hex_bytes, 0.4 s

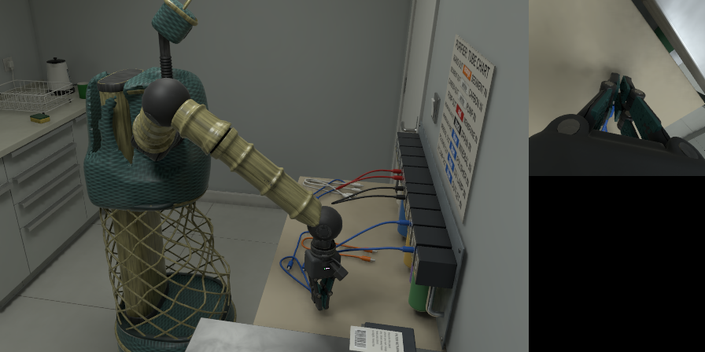R 151 819 1012, 0 100 0, -96 0 -29, 5. Base. Camera 1688, 0 41 91, 100 0 0

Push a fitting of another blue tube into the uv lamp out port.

7A461B7317F38134C6FFE800800800
